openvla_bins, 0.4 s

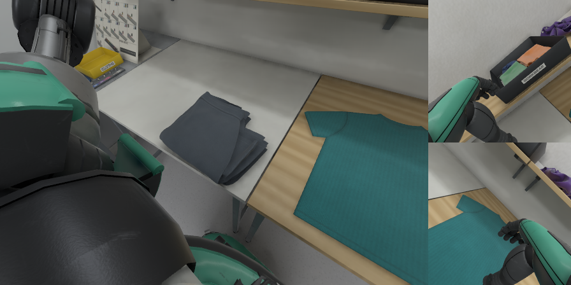R 409 73 279, 14 46 88, 33 -86 40, 80, tips 15 -1 125, 21 94 126, 4 94 126, -13 94 122, -28 95 107. L 93 -354 256, 29 34 89, -59 80 -11, 90, tips 15 6 124, 21 -99 125, 4 -99 126, -12 -100 122, -27 -99 105. Base. Head 42 48. Camera 1286, -8 -59 -80

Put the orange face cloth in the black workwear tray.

done
